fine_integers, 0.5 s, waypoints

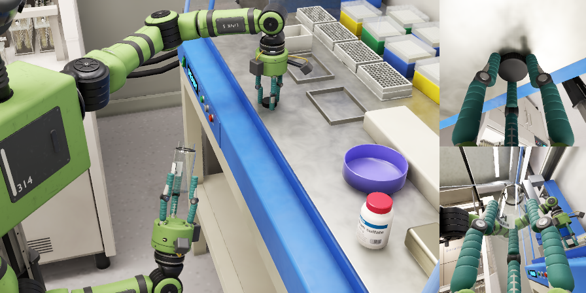R 336 169 58, -9 49 87, 98 19 -1, 42. L 322 615 13, 0 0 -100, 63 -78 0, 38. Camera 848 -537 742, -42 71 -57, 86 50 -1
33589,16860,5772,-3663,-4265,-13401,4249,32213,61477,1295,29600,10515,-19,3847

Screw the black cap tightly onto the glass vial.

33582,16864,5800,-3718,-4319,-13365,307,32309,60653,5772,29321,11968,774,77
